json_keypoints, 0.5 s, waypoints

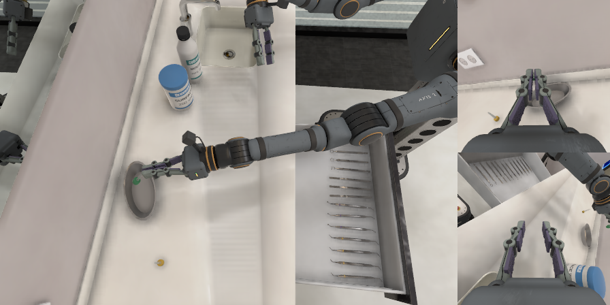R 601 88 990, -22 79 -57, 65 55 52, 34. L 875 480 1017, 96 25 -10, 21 -93 -29, 3. Camera 630 663 1653, 8 -36 -93, -99 -9 -5
{"right": {"points": [627.7, -6.9, 1058.2, 583.5, 73.4, 976.0, 618.7, 103.5, 1004.6]}, "left": {"points": [759.7, 449.8, 1028.3, 877.8, 469.1, 1013.3, 873.0, 490.1, 1019.9]}}

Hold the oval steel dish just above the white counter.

{"right": {"points": [627.7, -6.7, 1058.1, 583.5, 73.5, 975.9, 618.7, 103.7, 1004.5]}, "left": {"points": [759.3, 449.8, 914.8, 877.0, 470.3, 900.2, 872.8, 489.0, 906.0]}}
